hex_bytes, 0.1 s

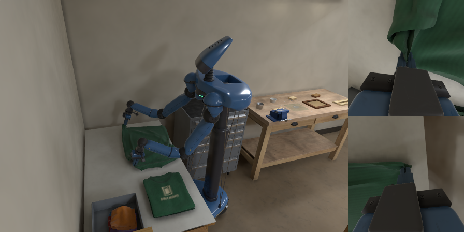R -450 1140 1924, -30 95 3, -30 -12 95, 2. L -271 1157 1348, -32 94 8, 90 28 33, 7. Base. Camera 1206, 1 48 88, 100 -3 0

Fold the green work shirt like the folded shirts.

78F7F68037FB81F803F717FC81C8128AA7FF806F56800800800
